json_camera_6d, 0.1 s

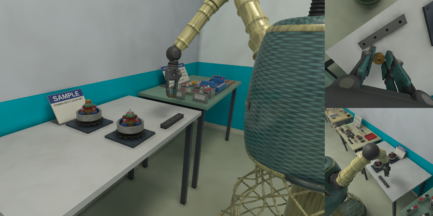R 53 -86 1225, -5 94 33, -98 2 -20, 26. Base. Camera 483, 3 -94 -33
{"arm": {"position": [0.053, -0.086, 1.225], "rotation": [0.193, 0.335, -0.922, -0.980, 0.022, -0.197], "gripper": 0.026}, "base": [0.000, 0.000, 0.000]}

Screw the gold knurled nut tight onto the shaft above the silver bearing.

{"arm": {"position": [0.029, -0.084, 1.196], "rotation": [0.343, 0.323, -0.882, -0.938, 0.070, -0.340], "gripper": 0.000}, "base": [0.000, 0.000, 0.000]}
